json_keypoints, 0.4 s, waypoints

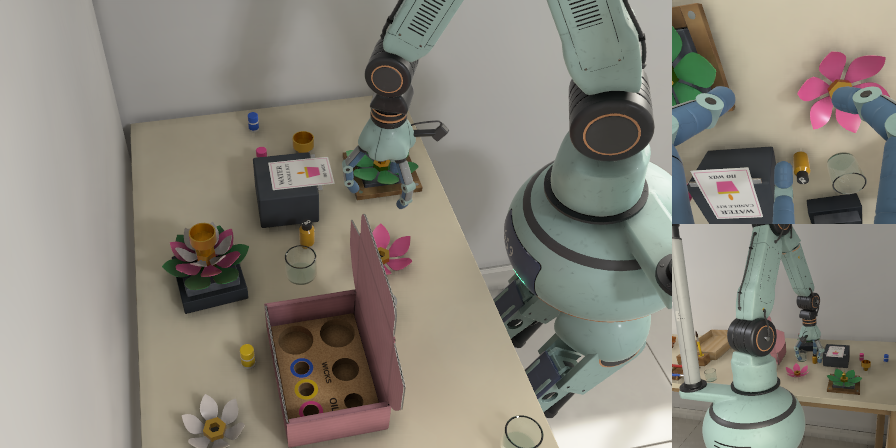R 283 -127 910, -1 -1 -100, 61 79 -1, 86, tips 0 -52 147, 44 25 146, -44 25 147. Base. Camera 573 826 1830, -15 -68 -72, -98 20 1
{"arm": {"points": [284.3, -125.4, 1030.2, 251.2, -169.1, 910.9, 315.7, -84.7, 909.4], "thumb": [0.0, -51.5, 146.6], "index": [44.1, 25.2, 146.3], "middle": [-44.4, 25.2, 146.6]}, "base": [0.0, 0.0, 0.000]}

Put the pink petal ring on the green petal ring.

{"arm": {"points": [301.7, -55.9, 1004.8, 265.2, -96.0, 885.1, 336.8, -16.3, 884.5], "thumb": [0.0, -52.3, 146.6], "index": [44.8, 25.3, 146.3], "middle": [-45.0, 25.4, 146.6]}, "base": [0.0, -0.1, 0.000]}
